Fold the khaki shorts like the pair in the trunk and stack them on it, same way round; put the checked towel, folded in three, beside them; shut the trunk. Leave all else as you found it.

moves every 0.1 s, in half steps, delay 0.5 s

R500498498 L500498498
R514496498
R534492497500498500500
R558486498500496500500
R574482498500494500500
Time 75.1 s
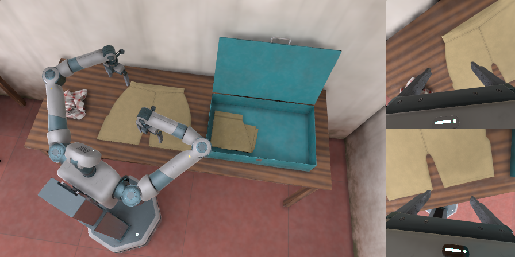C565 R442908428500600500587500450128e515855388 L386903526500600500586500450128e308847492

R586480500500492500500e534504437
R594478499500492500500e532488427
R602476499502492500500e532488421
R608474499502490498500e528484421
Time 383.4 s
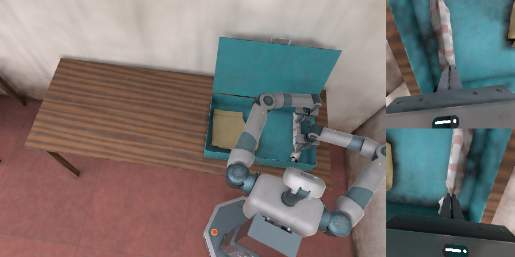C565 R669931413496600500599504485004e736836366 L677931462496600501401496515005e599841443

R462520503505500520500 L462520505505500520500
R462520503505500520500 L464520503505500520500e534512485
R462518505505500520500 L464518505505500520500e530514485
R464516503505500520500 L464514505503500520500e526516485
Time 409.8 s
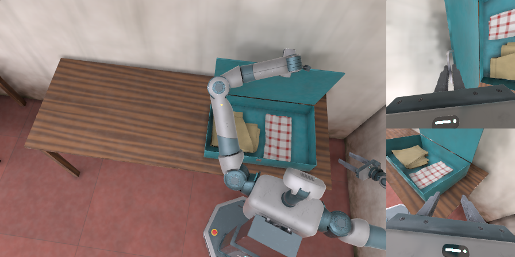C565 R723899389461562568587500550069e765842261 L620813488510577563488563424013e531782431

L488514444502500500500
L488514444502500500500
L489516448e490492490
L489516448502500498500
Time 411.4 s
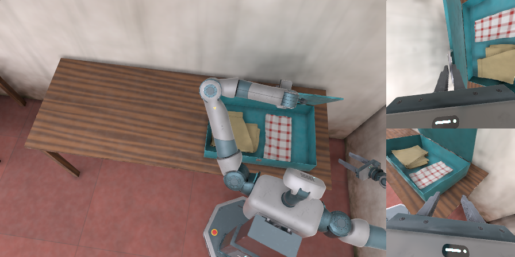C565 R723899389461562568587500550069e765842261 L615823455510573567489568427013e524778427

L498498500
hold
L498498502 B499500500
L500498504 B498500500
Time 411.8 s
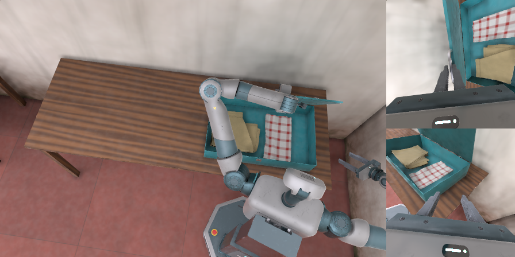C565 R723899389461562568587500550069e765842261 L614824452510573567489568427013e525778427

L500498506 B497500500
L500498508 B496499500
L500498510 B495499500
L502498510 B495499500
L502498512 B494500500
L504498514 B493500500
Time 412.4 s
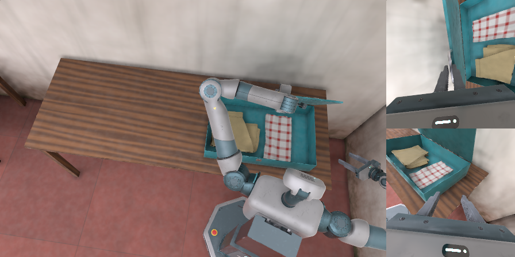C565 R723899389461562568587500550069e765842260 L614824452510573567489568427013e524778426

L504498516 B492499500
L504498518 B491499500
L507498520 B490499500
L507496522 B490499500
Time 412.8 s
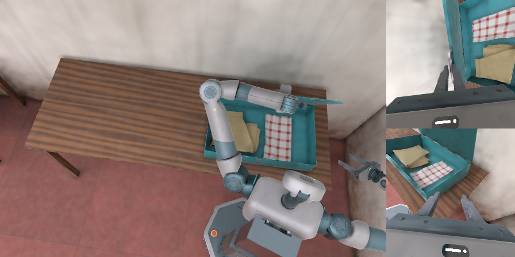C565 R722899387461562568587500550069e764842258 L614824452510573567489568427013e524779425

L507496524e506502504 B490499500
L507496526e506502504 B489499500
L509498528e508502506 B488499500
L509498528 B487499500
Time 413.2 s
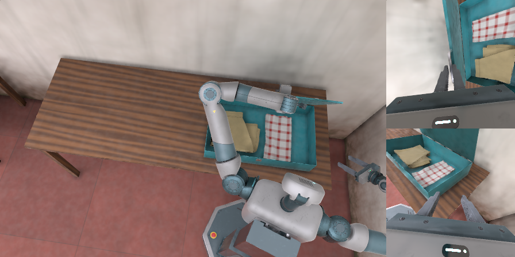C565 R721899383461562568587500550069e763842255 L614825452510574567489568427013e524780422

L509498530 B486499500
L509498530 B486499500
L509498532 B486499500
L511498534 B485498500
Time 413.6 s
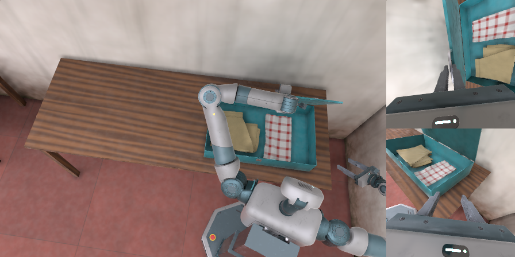C565 R719899379461562568587500549069e761842251 L614824452510574567488568427013e523780419

L511498536 B484498500
L513498536 B484498500
L513496536 B484499500
L513496538 B483499500
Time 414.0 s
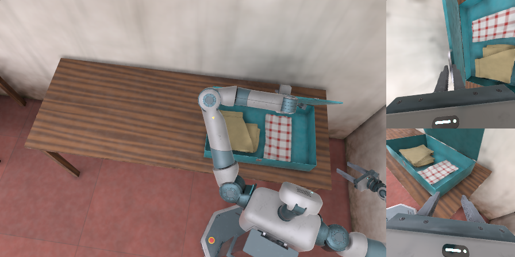C565 R717899374461562568587500549069e759841245 L614825451510574567489568427013e522781415

L513496538 B483499500
L513498538 B483498500
L513498540e518504506 B483498500
L515498540 B482498500
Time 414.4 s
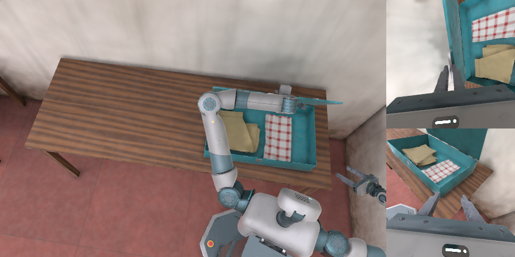C565 R714899368461562568587500550069e756841239 L614825451510574567488568427013e522783410

L515498540 B482498500
L515496542 B482498500
L515496542 B482499501
L515496542 B481499500
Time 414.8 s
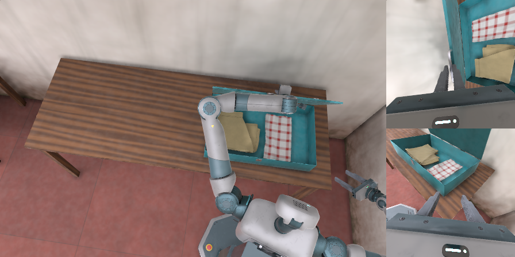C565 R711899361461562568587500550069e754841233 L614825451510574567489568427013e522784405

L513496542 B481498500
L513496542 B482498500
L515496540 B482498501
L515498542 B482499500
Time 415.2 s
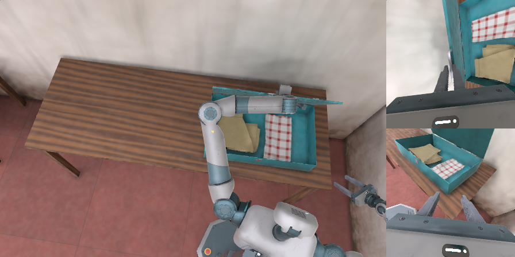C565 R708899354461562568587500550069e751842226 L614825451510574567489568427013e522785399

L513498540 B482498500
L513498540e524504505 B483498500
L513498540 B483498500
L515498540 B483499500
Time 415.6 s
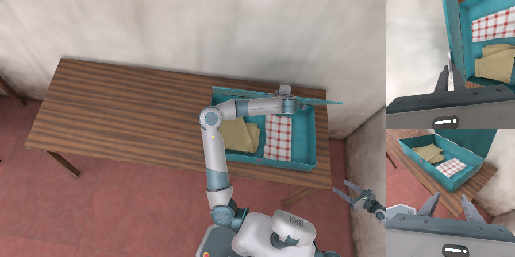C565 R706899347461562568587500550069e748842219 L614824451510574567489568427013e523786394

L513498540 B483499500
L513498540 B483499500
L511498538 B483498500
L511498536 B484498500
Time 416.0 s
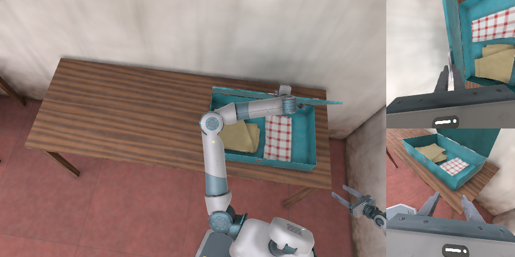C565 R703899340461562568587500550069e745842212 L614825451510574567489568427013e524787388

L511498534 B485498500
L511496534 B485499500
L511496534 B485499500
L511496532 B486499500
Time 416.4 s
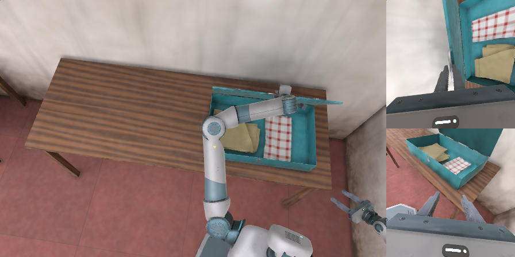C565 R700899334461562568587500550069e742842205 L614825451510574567489568427013e526788382

L509496530 B487499500
L509498530 B488499500
L509498528e524502499 B488499500
L507498526 B489499500
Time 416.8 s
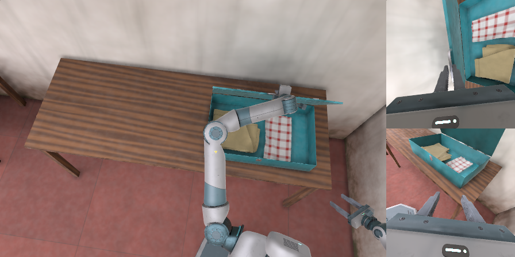C565 R698899328461562568587500550069e740842200 L614825451510574567489568427013e527789378

L507498524 B489499500
L507496524 B490499500
L507498522 B491499500
L505496520 B492499500
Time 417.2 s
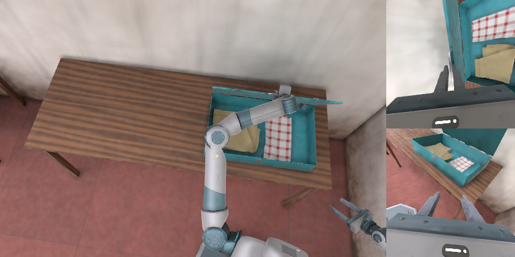C565 R696899323461562568587500550069e738842195 L614825451510574567489568427013e529791373

L504498518 B492499500
L504498516 B493499500
L502498514 B494499500
L502498512 B495500500
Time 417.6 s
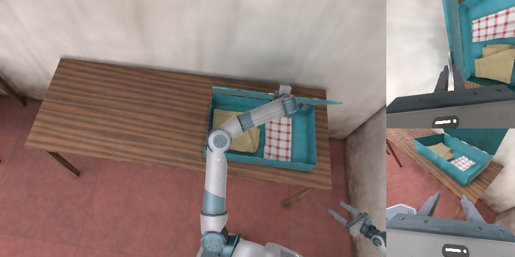C565 R694899319461562568587500550069e736842191 L614825451510574567489568427013e531791370

L502498510 B495500500
L500498508 B496500500
L498498506
L498498504 B499500500
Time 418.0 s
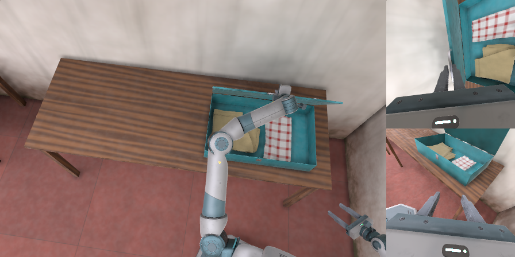C565 R693899316461562568587500550069e735842188 L614825451510574567489568427013e533792367

L498498504
hold
hold
L496504490
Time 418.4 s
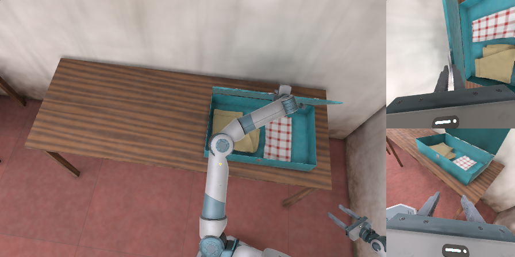C565 R692899315461562568587500550069e734842187 L614825451510573567489568427013e533792366

L493508480502502498500
L491514472
L491516468
L489518464502500500500
L489520464
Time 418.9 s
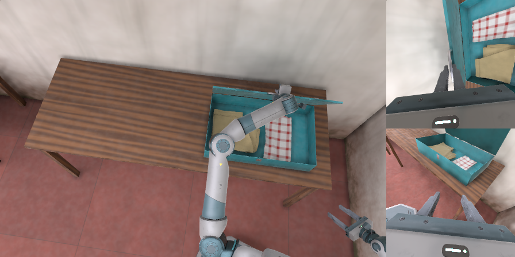C565 R692899315461562568587500550069e734842186 L614824452510573567489568427013e533792366

L489522462504500500500
L489522460
L489526458
L489528456502500500500
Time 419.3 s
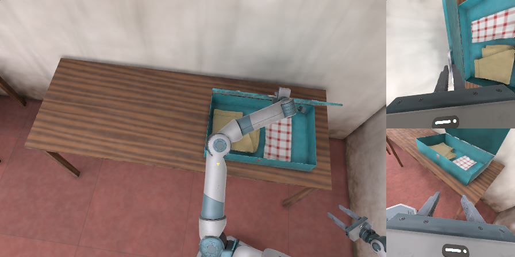C565 R692899315461562568587500550069e734842186 L613827448511573568489569428013e529793366

L489530454502500500500e480500501
L489532454504500498500
L489532454
L489536452
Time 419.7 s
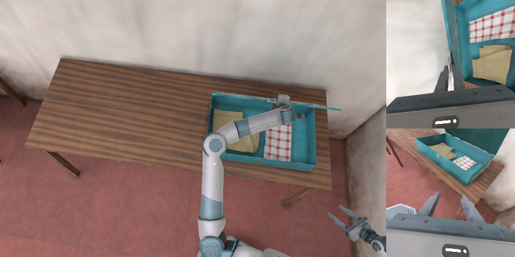C565 R692899315461562568587500550069e734842186 L612831441511571569489570430013e524793366

L489538452502500500500
L487540452502500500500
L489542452504500500500
L489544452504500500500
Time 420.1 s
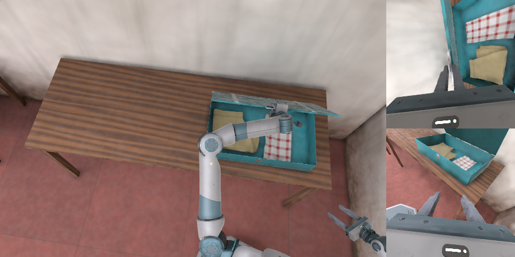C565 R692899315461562568587500550069e734841186 L611836434511570570489571431013e520793367

L489546452504500500500
L489548454e496512504
L489548454504500500500e498512504
L489550456e500514506
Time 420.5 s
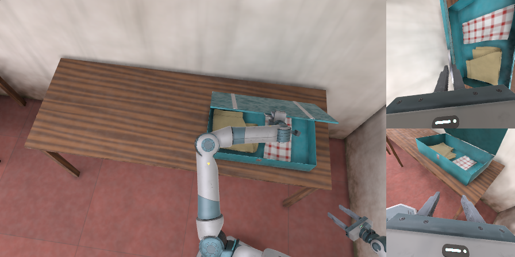C565 R692899315461562568587500550069e734841186 L610843427512569571489572432013e517795367

L489552456504500498500e502518508
L489554458
L489554458504500500500
L491556460504500500500
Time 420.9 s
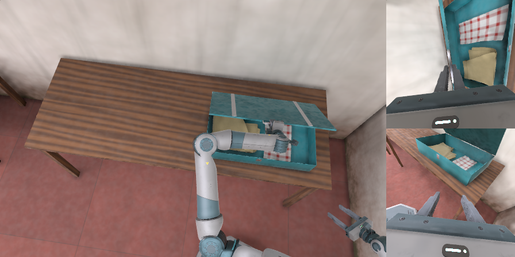C565 R692899315461562568587500550069e734842186 L609851419512567573490574433013e516797368

L491556462504500500500
L491556464504500500500
L491558466504500500500
L491558468504500500500
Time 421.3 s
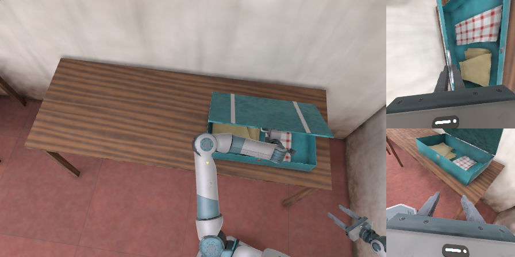C565 R692899315461562568587500550069e734841186 L608860412512566574490575435013e516800369

L491558470e520530509
L493558472504500500500e524528509
L493558474504500500500
L493558474504500500500
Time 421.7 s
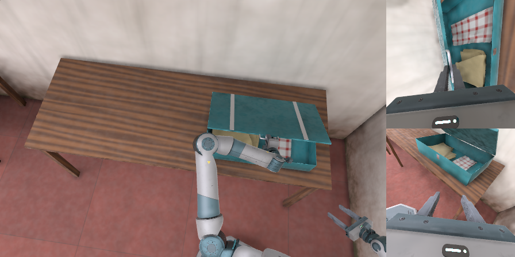C565 R692899315461562568587500550069e734841186 L607870406512564576490577437013e518805371

L493556478
L493556478504500500500
L493554480
L496552482504500500500
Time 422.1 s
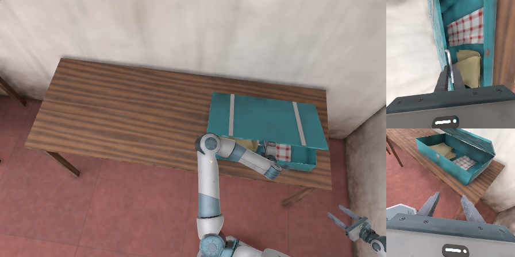C565 R692899315461562568587500550069e734842186 L606880401512563577490578438013e521810373

L496550484
L496548486504500498500e522534505
L496548488
L496546488
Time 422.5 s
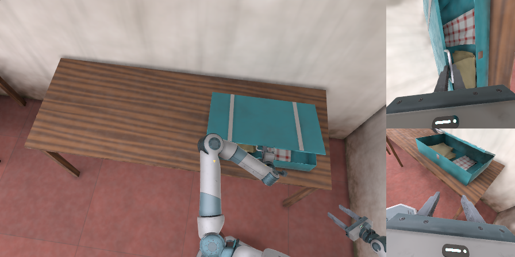C565 R692899315461562568587500550069e734842186 L605890398512561578491579440013e525817375

L496544490502500500500
L496542492
L496538492504500500500
L496536494
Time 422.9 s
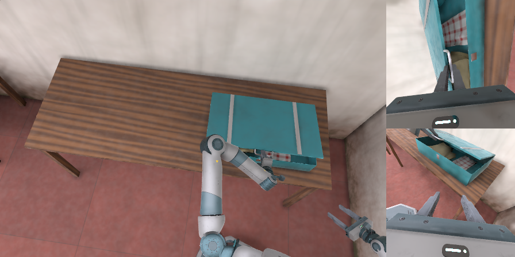C565 R692899315461562568587500550069e734841186 L605899396513560579491580441014e528823376

L496532494
L498528496
L498518496
hold
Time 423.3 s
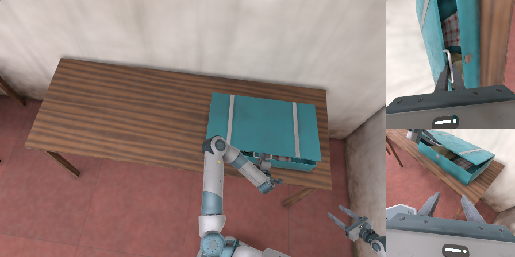C565 R692899315461562568587500550069e734841186 L605907394513559580491581442014e530829377

hold
hold
hold
L498500498502502500500
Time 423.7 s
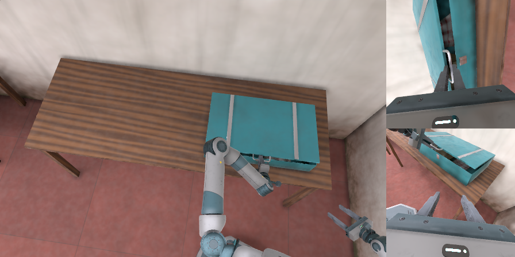C565 R692899315461562568587500550069e734841186 L605913393513558581492582443014e532834377

L496504498
L496510496
L496512496e512508498
L496514496
L498516496502500500500
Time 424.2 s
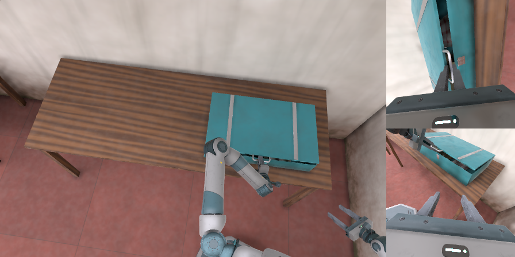C565 R692899315461562568587500550069e734841186 L605914393513558581491582443013e532834377

L498516496
L496518496
L496518496502500500500
L496520494
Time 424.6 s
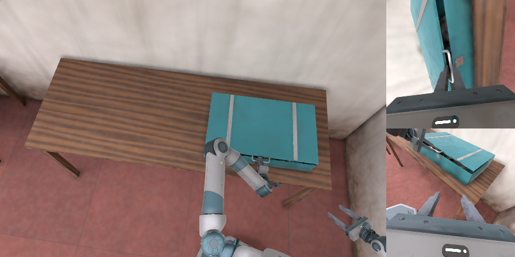C565 R692899315461562568587500550069e734842186 L605917393513557581491582443013e533836377

L496518496
L498514496502500500500
L498514496
L498516496
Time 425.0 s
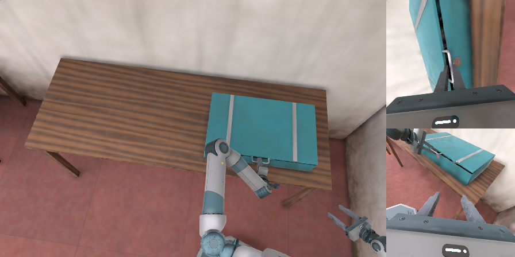C565 R692899315461562568587500550069e734842186 L605920392513557581491582444013e534839377

hold
L496508498500500500500
hold
hold
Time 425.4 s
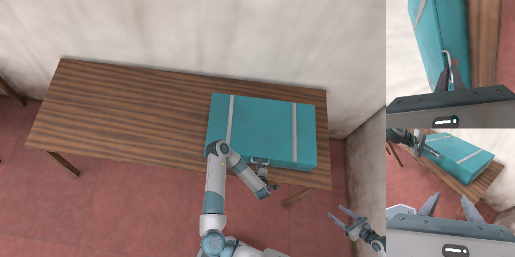C565 R692899315461562568587500550069e734842186 L605923392513556582491583445013e535841377

hold
L496504494498500502504
L496498492498500502510
L494494488
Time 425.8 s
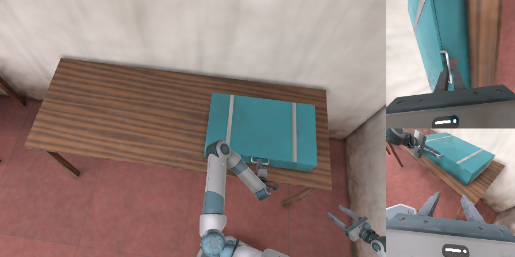C565 R692899315461562568587500550069e734842187 L605923392514555582492584446014e535842377

L494488482498500502513
L493484476e508488500
L493478472500500500509e508488500
L493478468e508486502
L491476466500500500503
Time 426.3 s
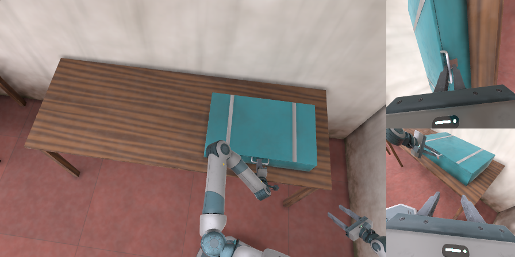C565 R692900315461562568587500550069e734842187 L605923392513555582492583445013e535842377

L491476466
L491472470498500500512
L491470476494502500500
L491466480488502502512
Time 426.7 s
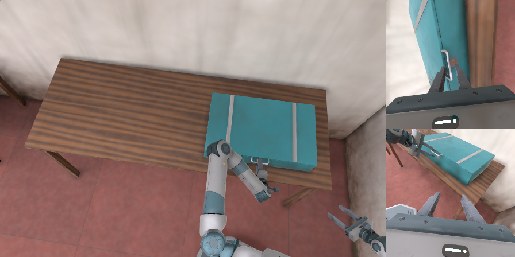C565 R692899315461562568587500550069e734841186 L604920388513555582491583445031e536840377

L492460484484502502500
L490456484482502504511
L488452486482504504500e462446499
L484448488482504504512e462442495
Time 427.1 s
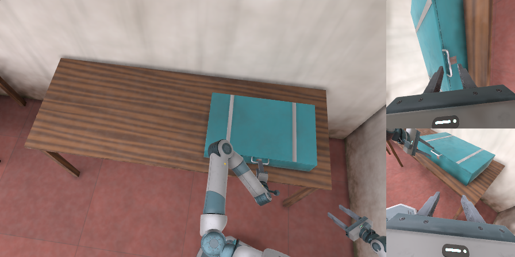C565 R692899315461562568587500550069e734842187 L603916383513557581491582444046e537838376

L484446488482504502500
L482442488482502502512
L482442490482502502500
L482442490482502504511
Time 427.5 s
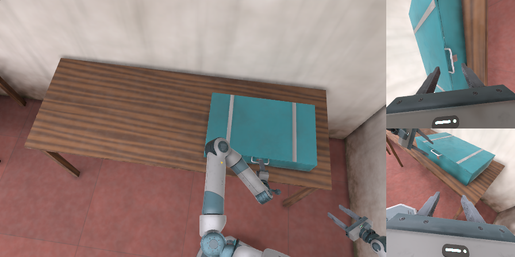C565 R692899315461562568587500550069e734842187 L602910380513564576489577437069e532831377

L482446490482504504500
L484448490482504504512
L484452492482504502500
L484456492482502502512e460462487
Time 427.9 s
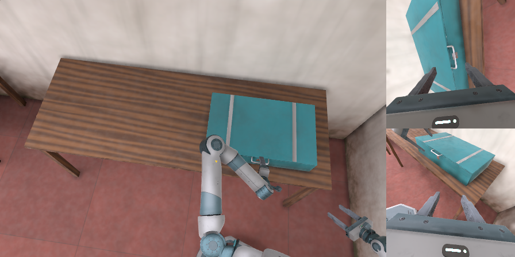C565 R692899315461562568587500550069e734842187 L599901378513572568486570430093e524822376

L486462494482502502500
L488470492484502504500
L492480494488502502500
hold
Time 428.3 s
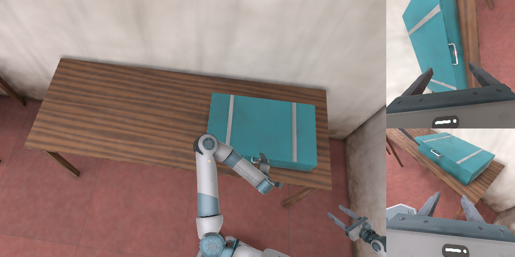C565 R692899315461562568587500550069e734842187 L597892377513579560483562423116e516814374

hold
hold
hold
hold
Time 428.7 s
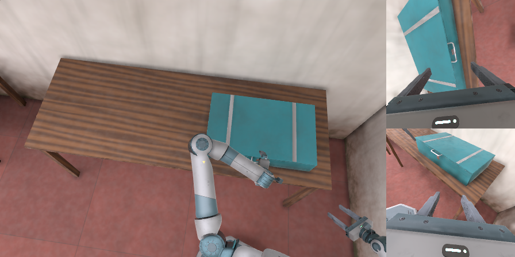C565 R692899315461562568587500550069e734841187 L595887376512584553481554418128e511810372

hold
hold
hold
hold
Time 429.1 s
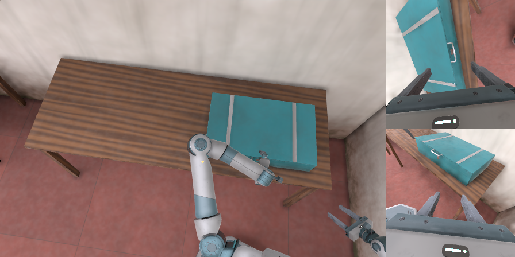C565 R692899315461562568587500550069e734841187 L595886376512585552481553417128e510809372

hold
hold
hold
hold
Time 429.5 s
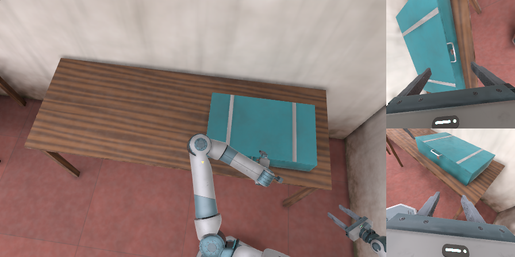C565 R692899315461562568587500550069e734841187 L595887376512585552481553418128e510809372

hold
hold
hold
hold
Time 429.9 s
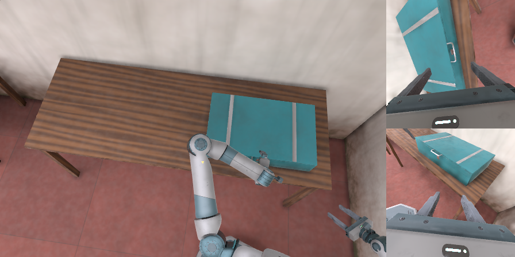C565 R692899315461562568587500550069e734841187 L595887376512585552481553418128e510809372

done
